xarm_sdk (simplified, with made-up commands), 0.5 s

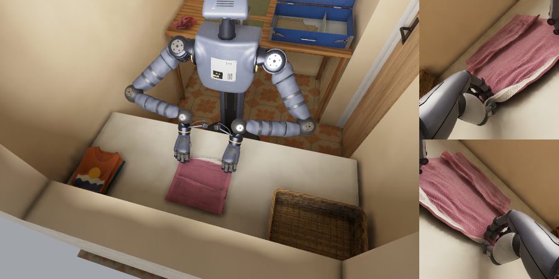R 454 -110 14, 10 1 -100, 99 10 10, 9, tips 16 40 121, 21 62 124, 4 65 124, -13 64 122, -28 66 109. L 453 98 14, 9 -1 -100, -99 11 -9, 9, tips 17 -40 120, 21 -62 124, 4 -66 124, -13 -64 122, -28 -66 110. Base. Camera 1022 234 1110, -53 -20 -82, -27 96 -6
right.set_servo_cartesian([454.3, -110.4, 14.4, 174.5, -0.1, 95.7])
right.set_gripper_position(80)
right.move_thumb(16.4, 39.9, 120.6)
right.move_index(21.2, 62.4, 124.0)
right.move_middle(4.3, 65.4, 123.8)
right.move_ring(-12.8, 63.6, 121.8)
right.move_little(-27.5, 65.5, 109.3)
left.set_servo_cartesian([452.8, 98.1, 14.4, -174.6, -0.1, -96.3])
left.set_gripper_position(78)
left.move_thumb(16.7, -40.1, 120.4)
left.move_index(20.6, -62.1, 123.9)
left.move_middle(3.9, -65.8, 124.4)
left.move_ring(-12.9, -63.8, 121.9)
left.move_little(-27.8, -65.8, 109.6)
base.move(0.0, 0.0, 0.0)

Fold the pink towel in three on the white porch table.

right.set_servo_cartesian([458.6, -110.4, 12.0, 174.1, 0.2, 95.7])
right.set_gripper_position(0)
right.move_thumb(16.4, 44.4, 119.5)
right.move_index(20.5, 56.6, 122.6)
right.move_middle(4.3, 60.8, 123.6)
right.move_ring(-12.8, 60.2, 121.7)
right.move_little(-27.5, 62.9, 109.3)
left.set_servo_cartesian([456.7, 97.8, 12.3, -174.5, -0.1, -96.3])
left.set_gripper_position(0)
left.move_thumb(16.8, -45.5, 119.6)
left.move_index(20.7, -56.4, 123.2)
left.move_middle(3.9, -61.2, 123.4)
left.move_ring(-12.9, -60.2, 121.9)
left.move_little(-27.8, -62.2, 109.6)
base.move(0.1, 0.0, 0.0)
